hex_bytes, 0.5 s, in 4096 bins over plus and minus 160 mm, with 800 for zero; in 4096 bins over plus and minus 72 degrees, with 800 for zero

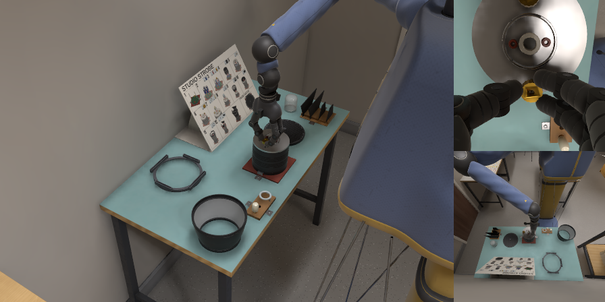R 145 1140 1416, 1 100 0, 80 -1 -60, 12, tips 0 -19 176, 15 14 177, -15 19 178. Base. Camera 2070, 0 65 76, 100 0 0

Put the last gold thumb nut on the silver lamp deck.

7FD7FD8917E17FB800FFF80080080080080880C800800800800800800
